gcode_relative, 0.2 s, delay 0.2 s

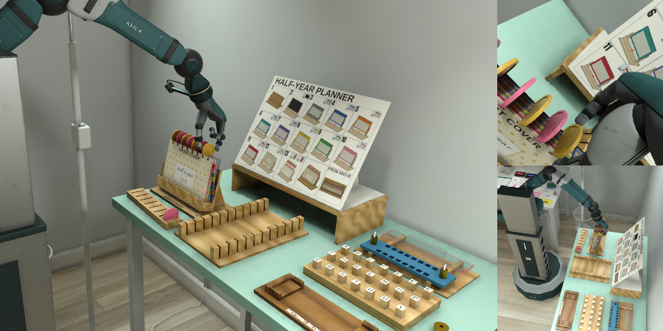R -114 -601 187, -15 24 -96, 0 -97 -24, 29, tips 15 16 125, 15 77 126, 6 44 74. Base. Camera -1163 162 603, 71 -62 -34, -64 -76 5

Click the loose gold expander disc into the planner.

G91 G1 X-0.1 Y-2.1 Z-0.3 A0.0 B0.0 C0.0 S18.9
M100 (thumb) 0.0 0.2 1.0
M100 (index) 0.1 -0.2 1.0
M100 (middle) 0.0 -0.1 2.1
